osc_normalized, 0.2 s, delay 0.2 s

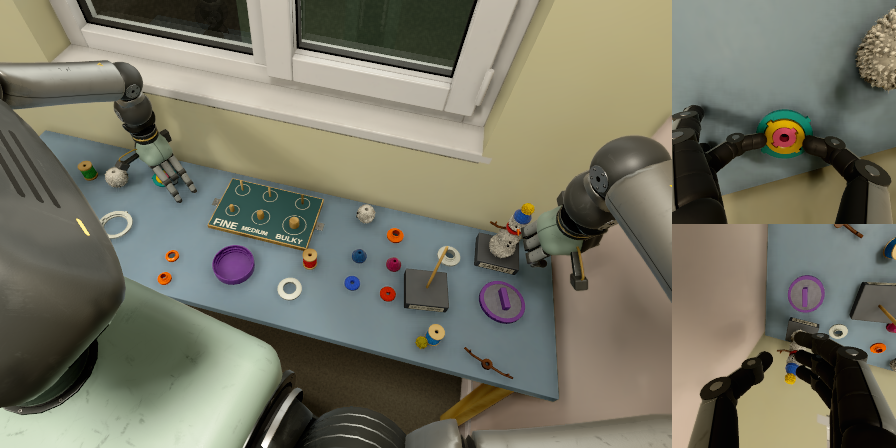R 578 -438 256, 35 -15 -93, -35 89 -28, 25, tips 0 -22 145, 23 20 147, 0 20 147, -23 20 147. L 564 471 10, 1 -1 -100, 30 95 0, 36, tips 0 29 129, 23 -91 138, 0 -25 131, -23 -92 138. Camera 50 -213 874, 54 20 -82, 40 -91 5

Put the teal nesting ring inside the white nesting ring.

[0.000, 0.000, 0.000, 0.000, 0.000, 0.000, 0.59, 0.000, 0.000, 0.000, 0.000, 0.000, 0.000, 0.000, 0.000, 0.000, 0.000, 0.000, 0.000, 0.001, 0.004, 0.035, 0.000, 0.000, 0.000, 0.29, 0.000, 0.015, 0.000, 0.000, -0.050, -0.031, 0.000, -0.022, 0.001, 0.000, -0.046, -0.033]
